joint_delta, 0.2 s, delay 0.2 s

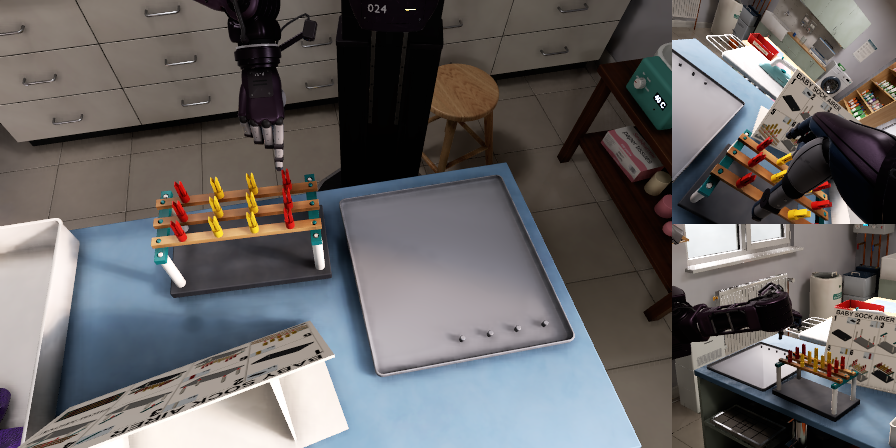R joints 120 63 -113 132 66 -64 67, 457 -168 262, 7 3 -100, 98 16 7, 59, tips 12 -10 103, 13 87 104, 5 36 62, -8 34 55, -18 33 50. Torso joints 728. Base. Camera 943 -17 809, -53 -7 -84, -9 100 -3

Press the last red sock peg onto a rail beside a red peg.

done
